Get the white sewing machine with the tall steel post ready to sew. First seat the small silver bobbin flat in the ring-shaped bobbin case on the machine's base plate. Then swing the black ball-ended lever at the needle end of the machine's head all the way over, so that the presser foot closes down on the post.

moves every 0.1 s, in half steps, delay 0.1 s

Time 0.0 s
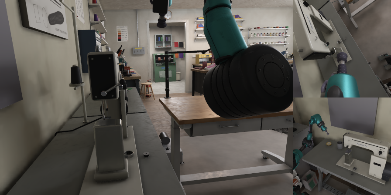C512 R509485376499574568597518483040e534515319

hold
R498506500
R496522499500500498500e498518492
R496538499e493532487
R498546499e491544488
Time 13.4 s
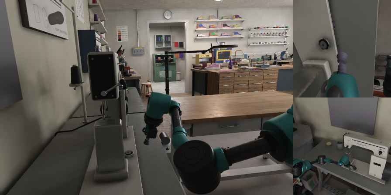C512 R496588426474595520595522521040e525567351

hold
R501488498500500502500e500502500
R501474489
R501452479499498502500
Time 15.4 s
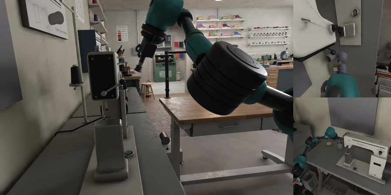C512 R490513391458589516590538523040e529513327

R467502484
R486504493
hold
R500500500
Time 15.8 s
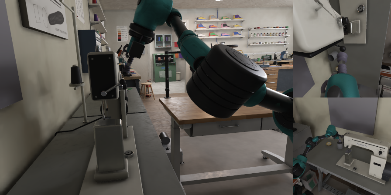C512 R484513388457589515589539522040e529515327

R500500500
R500502500
R495512503
R491522504
R491530506
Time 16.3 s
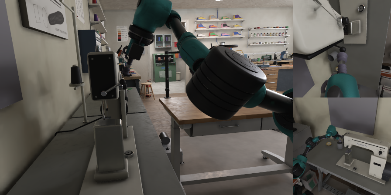C512 R483515388457589515589539522040e529515327

R495534505
R500536502
R504538501
R504542501
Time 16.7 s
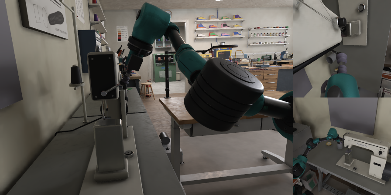C512 R483522389457589515589539522040e528519326

R500544500
R498538499
R498528500
R500516500
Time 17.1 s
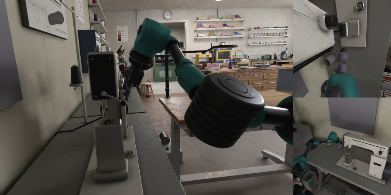C512 R483531389457589515589539522040e527525323

hold
hold
hold
R504490499
R512480499
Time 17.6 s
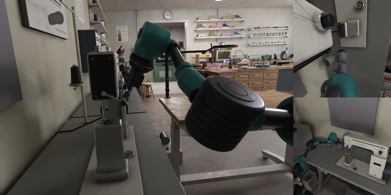C512 R483533389457589515589539522040e527526322

R527468510
R541464524
R554474548
R560484563
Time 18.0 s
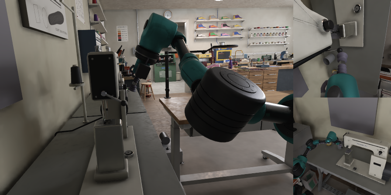C512 R488526391457589515589539522040e527522324

R556492564e500466539
R547494556e507458529
R535494539e508464523
R521498524
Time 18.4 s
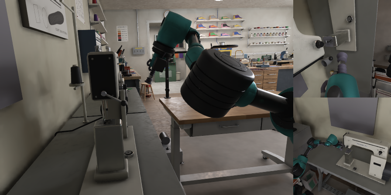C512 R501524405457589515589539522040e528515332

R509500512
R503500503500500500500
hold
hold
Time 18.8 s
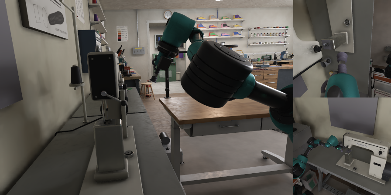C512 R504524408457589515589539522040e528512334

hold
hold
hold
hold
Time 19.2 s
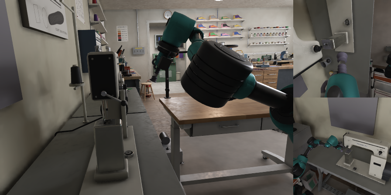C512 R504524408457589515589539522040e528512334

hold
hold
hold
hold
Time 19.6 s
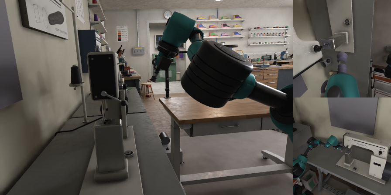C512 R503524408457589515589539522040e528512334

done
